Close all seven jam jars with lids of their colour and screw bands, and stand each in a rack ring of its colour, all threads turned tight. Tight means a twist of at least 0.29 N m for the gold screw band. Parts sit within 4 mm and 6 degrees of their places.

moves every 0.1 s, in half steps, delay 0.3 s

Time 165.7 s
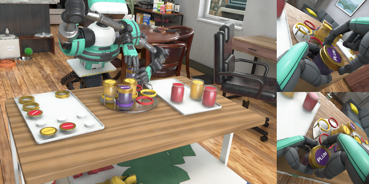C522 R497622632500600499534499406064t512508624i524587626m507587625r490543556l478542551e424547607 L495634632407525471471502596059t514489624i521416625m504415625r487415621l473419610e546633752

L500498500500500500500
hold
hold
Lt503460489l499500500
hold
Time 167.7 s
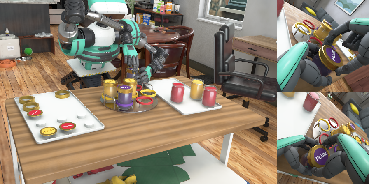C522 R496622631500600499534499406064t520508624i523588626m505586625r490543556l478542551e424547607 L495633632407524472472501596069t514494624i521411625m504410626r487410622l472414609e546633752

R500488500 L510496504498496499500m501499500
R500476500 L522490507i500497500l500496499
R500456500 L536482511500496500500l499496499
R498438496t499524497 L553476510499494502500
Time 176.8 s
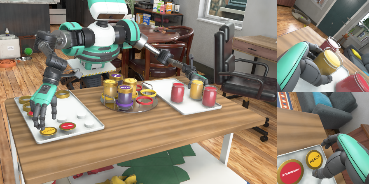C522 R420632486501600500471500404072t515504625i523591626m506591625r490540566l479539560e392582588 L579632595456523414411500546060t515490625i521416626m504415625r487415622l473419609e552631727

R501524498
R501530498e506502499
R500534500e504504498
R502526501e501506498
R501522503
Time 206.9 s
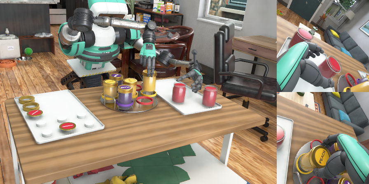C522 R518610585499600499496499400064t515507624i524586625m507587625r490543556l478541551e434556605 L564624590424523439438500578083t515502625i521405626m504404625r487404621l472403606e551629714

R498494503
hold
Rt500525497
hold
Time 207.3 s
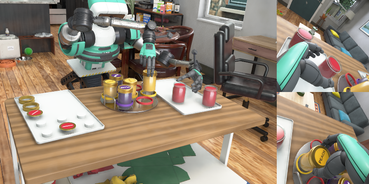C522 R518610585499600499496499400064t517507624i524586625m507587625r490543556l478541551e434556605 L564624590424523439438500578083t515502625i521405626m504404625r487404621l472403606e551629715

hold
R500498500
R499504502
R499508502501500503500
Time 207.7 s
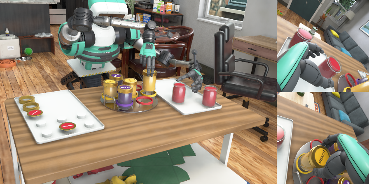C522 R518610585499600499496499400064t516507624i524586625m507587625r490543556l478541551e434556605 L564624590424523439438500578083t515502625i521405626m504404625r487404621l472403606e551629715

R499508502
R499508502
R499508502502498501500
R499508502
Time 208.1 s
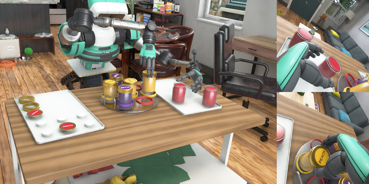C522 R518611585498600499496499400064t516507624i524586625m507587625r490543556l478541551e434557604 L564624590424523439438500578083t515502625i521405626m504404625r487404621l472403606e551629715

R500508500500500500500
R500510500
R499510502e502500501
R499508502e501496503
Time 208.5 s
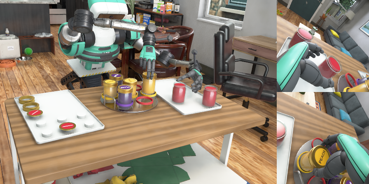C522 R518614585498600500497500400064t516507624i524586625m507587625r490543556l478541551e434558604 L564624590424523439438500578083t515502625i521405626m504404625r487404621l472403606e551629715

R499506502
R499506502
R499510502
R500508500
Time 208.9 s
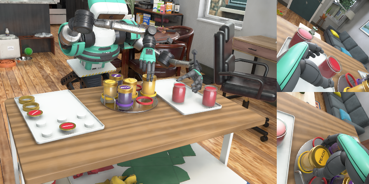C522 R518616585498600500496499400064t516507624i524586625m507587625r490543556l478541551e435558604 L564624590424523439438500578083t515502625i521405626m504404625r487404621l472403606e551629715

R500508500
R499508502
R498508503
R497506501
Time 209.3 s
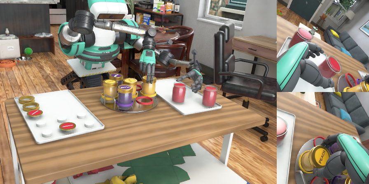C522 R518619585498600500497499400064t516507624i524586625m507587625r490543556l478541551e435559604 L564624590424523439438500578083t515502625i521405626m504404625r487404621l472403606e551629714

hold
hold
hold
R499500502t500513499i499493500m500494499
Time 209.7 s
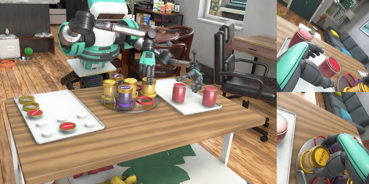C522 R518621585498600499497499400064t516507624i524586625m507587625r490543556l478541551e435560603 L564624590424523439438500578083t515502625i521405626m504404625r487404621l472403606e551629714

Rt501500500i500500501m500499500
Rt500499500i500501500m500501500
Rt500499500i500501500m500502500
R500500500t500499500i500502499m500502500
Rt500498500i500503500m500503500
Rt499492500i500506500m500506500r500500503l500500502
Rt499494500i500504500m500504500r500499504l500499503
Rt499497500r500498507l501498506
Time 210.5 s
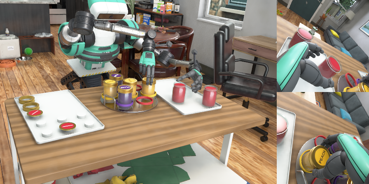C522 R518621585498600499497499400069t516504624i524589625m507589625r490543556l478541551e435560603 L564624590424523439438500578083t515502625i521405626m504404625r487404621l472403606e551629714

hold
Rt500501500r500501503l500500503 L500498500500498500500
Rr500500502l500500502 L501498498500496500500
Rt500501500r500500502l500500502 L501500498501494498500
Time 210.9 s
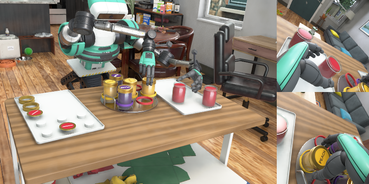C522 R518621585498600499497499400080t515499624i524594625m507594625r490541562l478540556e435560603 L564624590424523439438500578083t515502625i521405626m504404625r487404621l472403606e551629714

Rr500499502 L499498497501492498500
L499498497498492499500
L501498498498494499500
L500500500500496500500
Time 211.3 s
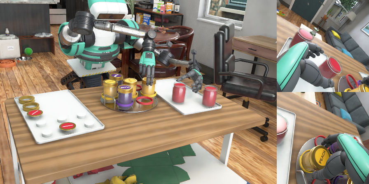C522 R518621585498600499497499400079t515499624i524594625m507594625r490541565l478539559e435560603 L564624590426524437435501576083t515502625i521405626m504404625r487404621l472403606e551629715

L500498500
hold
hold
R500490500 L493506496
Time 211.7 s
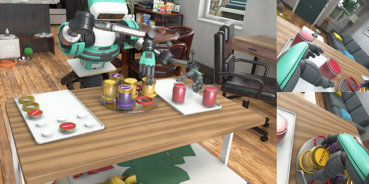C522 R518621585498600499497499400079t515500624i524594625m507594625r490541565l478539559e435560603 L564624589429524434432501574083t515502625i521405626m504404625r487404621l472403606e552629716

R498478499t500503500i500497500m499497500 L484512488
R488466490t500505501m499498500 L475524477
R476460475500502500500t500512501i499493501m500494500r500500498l501500499 L467528470e493508481
R455464452t500501500i500499500m500499500r500500501l501500500e452484486 L464532467
R437474431501502498500e434490477 L467528470
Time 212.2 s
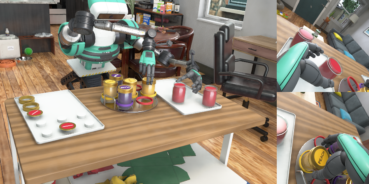C522 R518619585498600499497499400078t515500624i524593625m507593625r490541565l478539559e435559603 L563625588429524434432501574083t515502625i521405626m504404625r487404621l472403606e551629716

R419486415501502498500l500500501e417498471 L476520478
R410496407500504500500i500501500e417508471 L484514488t500498500i500502500m500503500r500503500l500502501
R408498403e413510476 Lt500492500i500507500m500509500r500509500l500507503
R409498404500502500500e419516479 L498500499t500489500i500511500m500512500r500512500l500511503
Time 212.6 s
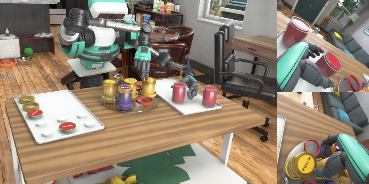C522 R510612576498600500496499400069t515505625i524589625m506590625r490540566l479539559e426557601 L556631582428523434433501574083t515502625i521405626m504404625r487404621l472403606e549631712

R409498404500502500500e423518484 Lt500489500i500511500m500512500r500512500l500511502
R409500404500504500500e429520488 Lt500490500i500511500m500512500r500512500l500511500
R409500404498504499500e436518492 Lt500501500i500499500m499500500r501500500l500503500
R409506404e438526494 Lt501484499i500504499m500502499r501501500
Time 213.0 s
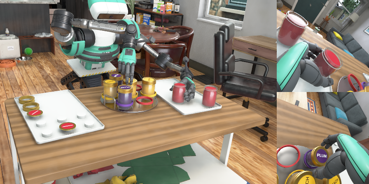C522 R492612557499600500494500400072t515503624i524590625m506591625r490541566l479539560e409559595 L554633580429524434432501574069t515496625i521411626m504412625r487412621l472410609e548632710

R411512405498502499500e447526494 Lt502467496i499511499m500505499r500503500
R412526408e456526495 Lt503457491i499519497m500510498
R413538409498504499500 Lt502460491i499520497
R417546411 Lt502459490i500524497m500514498r501506499l500503500
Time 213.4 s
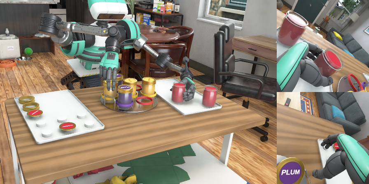C522 R473612538500600500492500400072t515503624i524590625m506591625r490541566l479539560e395563593 L554633580429524434432501574063t515494625i521416626m504416625r488416622l473418609e548632710

R417550411e473546490
R418550412500502500500
R422548417
R430540427498502499500
